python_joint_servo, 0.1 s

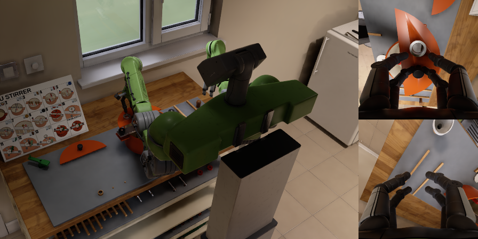R joints 22 25 65 21 124 143 -27, 581 -403 200, 0 0 -100, -63 78 0, 30, tips 19 -23 147, 18 23 147, -18 23 147, -18 -23 147. L joints -18 35 56 19 123 144 -35, 618 28 215, -2 1 -100, 100 8 -1, 40, tips 18 28 146, 18 -28 147, -18 -14 149, -18 15 149. Torso joints 732. Base. Camera -585 689 1367, 60 -47 -65, -57 -82 7
right.servo_j([0.391, 0.431, 1.141, 0.359, 2.167, 2.492, -0.479])
right.gripper.move(0.030)
right.move_thumb(0.019, -0.023, 0.147)
right.move_index(0.018, 0.023, 0.147)
right.move_middle(-0.018, 0.023, 0.147)
right.move_ring(-0.018, -0.023, 0.147)
left.servo_j([-0.306, 0.613, 0.974, 0.332, 2.148, 2.507, -0.605])
left.gripper.move(0.040)
left.move_thumb(0.018, 0.028, 0.146)
left.move_index(0.018, -0.028, 0.147)
left.move_middle(-0.018, -0.014, 0.149)
left.move_ring(-0.018, 0.015, 0.149)
torso.move(0.732)
base.move(0.000, 0.000, 0.000)

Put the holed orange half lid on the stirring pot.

right.servo_j([0.390, 0.431, 1.142, 0.357, 2.167, 2.494, -0.480])
right.move_middle(-0.018, 0.023, 0.146)
right.move_ring(-0.018, -0.024, 0.146)
left.servo_j([-0.320, 0.627, 0.947, 0.347, 2.182, 2.473, -0.633])
left.move_middle(-0.018, 0.000, 0.143)
left.move_ring(-0.018, 0.002, 0.144)
